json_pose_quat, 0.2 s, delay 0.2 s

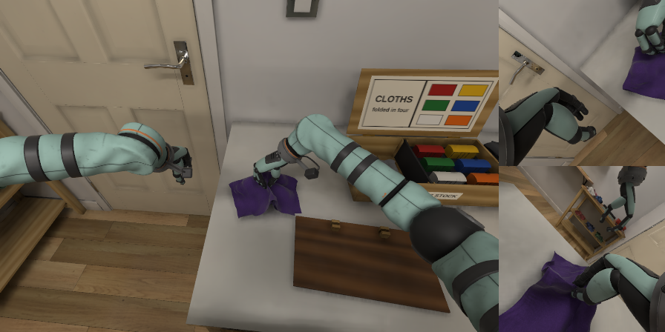R 559 5 66, 0 0 -100, 0 100 0, 0, tips 11 30 104, 18 40 105, 7 43 106. L 527 211 123, 0 0 -100, -100 2 0, 22, tips 13 -22 104, 18 -57 105, 3 -56 105. Base. Head 5 38. Camera 159 9 565, 68 7 -73, 9 -100 -1
{"right": {"position": [0.559, 0.005, 0.066], "rotation": [0.000, -0.002, -1.000, -0.001], "gripper": 0.000, "thumb": [0.011, 0.030, 0.104], "index": [0.018, 0.040, 0.105], "middle": [0.007, 0.043, 0.106]}, "left": {"position": [0.527, 0.211, 0.123], "rotation": [0.001, 0.701, -0.713, -0.001], "gripper": 0.022, "thumb": [0.013, -0.022, 0.104], "index": [0.018, -0.057, 0.105], "middle": [0.003, -0.056, 0.105]}, "base": [0.000, 0.000, 0.000], "head": [0.088, 0.664]}

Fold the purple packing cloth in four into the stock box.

{"right": {"position": [0.559, 0.004, 0.077], "rotation": [0.002, -0.002, -1.000, -0.001], "thumb": [0.016, 0.057, 0.091], "index": [0.016, 0.025, 0.096], "middle": [0.004, 0.033, 0.099]}, "left": {"position": [0.527, 0.211, 0.122]}}
